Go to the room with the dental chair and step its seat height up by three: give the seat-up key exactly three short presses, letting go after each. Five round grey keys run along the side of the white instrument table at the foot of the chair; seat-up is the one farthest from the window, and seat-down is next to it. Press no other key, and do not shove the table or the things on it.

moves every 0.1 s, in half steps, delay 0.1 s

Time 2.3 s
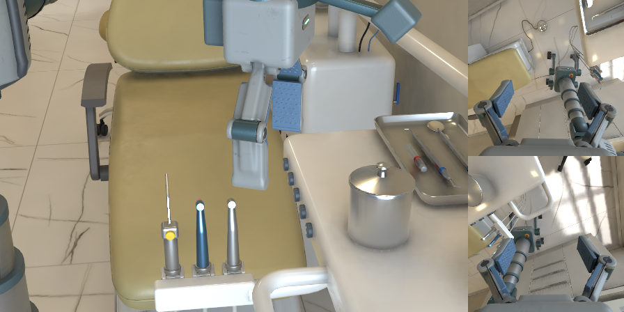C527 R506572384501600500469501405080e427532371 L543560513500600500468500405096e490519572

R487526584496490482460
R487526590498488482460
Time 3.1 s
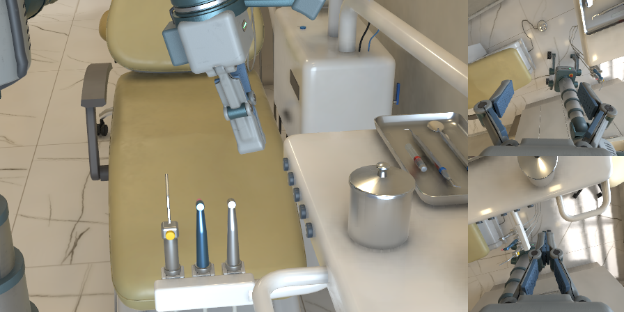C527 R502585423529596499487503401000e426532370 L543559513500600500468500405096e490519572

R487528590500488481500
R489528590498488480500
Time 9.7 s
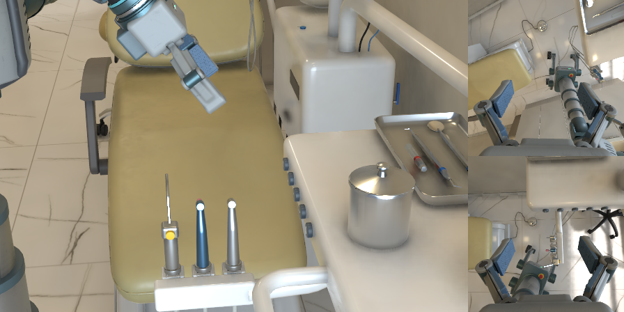C527 R493590464557582505509500400096e440523387 L543560513500600500468500405096e490519572

hold
hold
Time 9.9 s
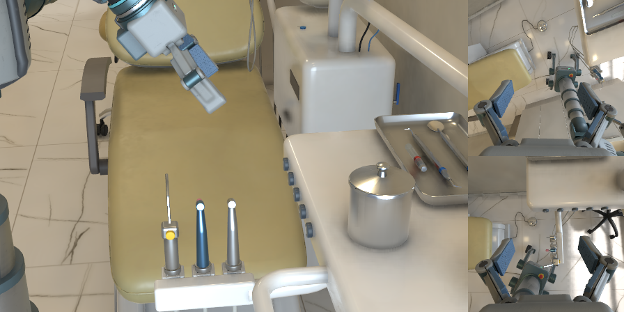C527 R493590464557582505509500400096e440523387 L543560513500600500468500405096e490519572

hold
hold
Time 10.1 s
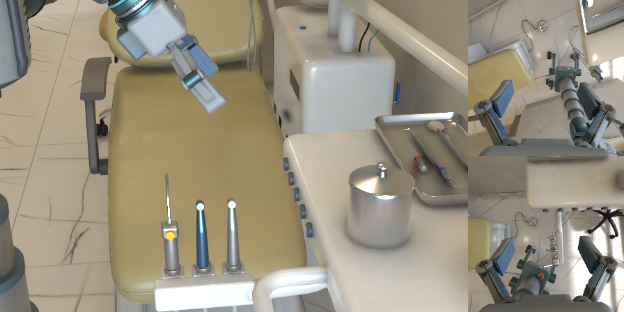C527 R493590464557582505509500400096e440523387 L543560513500600500468500405096e490519572

done
